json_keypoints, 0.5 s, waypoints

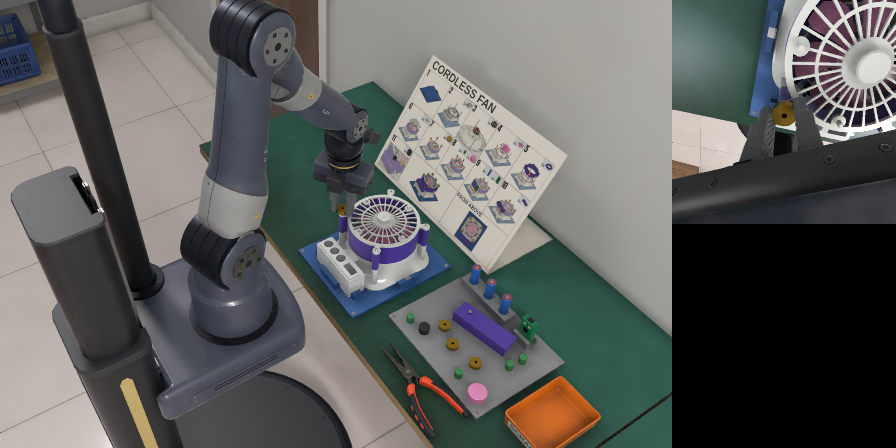R 361 90 126, 0 0 -100, 51 -86 0, 22. Base. Camera -215 -755 1128, 38 58 -72, 84 -55 1
{"arm": {"points": [361.1, 89.9, 245.9, 350.5, 108.3, 125.9, 372.0, 72.0, 125.9]}, "base": [0.0, 0.0, 0.000]}

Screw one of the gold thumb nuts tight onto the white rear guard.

{"arm": {"points": [361.2, 90.0, 245.1, 345.7, 114.1, 125.1, 376.8, 66.1, 125.1]}, "base": [0.1, -0.1, 0.000]}
